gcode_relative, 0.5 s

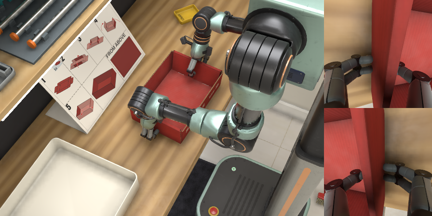R 375 -151 23, 2 25 -97, -6 -97 -25, 20, tips 0 -20 130, 12 17 131, -12 17 131. L 393 125 18, -1 -25 -97, -6 -97 25, 18, tips 0 18 130, 12 -17 130, -12 -17 130. Base. Camera -25 732 1202, 31 -48 -82, -88 -47 -5

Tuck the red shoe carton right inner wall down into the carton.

T1 G91 G1 X-1.2 Y-14.6 Z-1.8 A1.8 B0.0 C-0.4 S10.9
T1 M100 (thumb) 0.0 2.2 -1.4
T2 G91 G1 X0.9 Y13.8 Z0.1 A-2.0 B0.2 C0.1 S1.9
